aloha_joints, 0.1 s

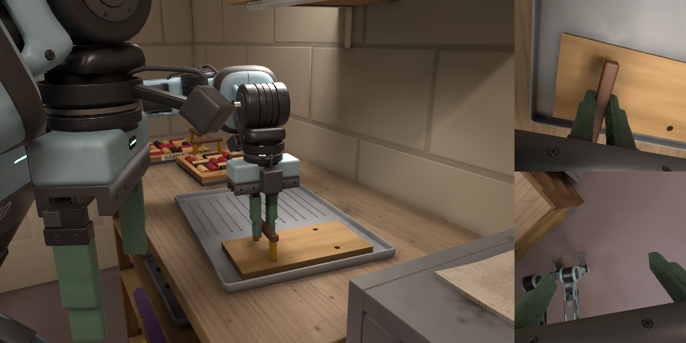R joints 145 73 -80 119 -70 112 -130, 403 -364 192, 0 0 -100, 0 -100 0, 110. L joints 130 11 -89 85 -86 92 3, 533 1 60, 0 0 -100, 94 33 -1, 13. Torso joints 274. Base. Camera 510 -666 369, 2 95 -30, 100 -3 -2
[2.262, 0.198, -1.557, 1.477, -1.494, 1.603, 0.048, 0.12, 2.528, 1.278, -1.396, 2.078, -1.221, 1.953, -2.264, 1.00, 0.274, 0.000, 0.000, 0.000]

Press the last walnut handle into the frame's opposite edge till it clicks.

[2.296, 0.225, -1.529, 1.497, -1.463, 1.641, 0.018, 0.00, 2.529, 1.277, -1.396, 2.079, -1.221, 1.953, -2.262, 1.00, 0.274, 0.000, 0.000, 0.000]
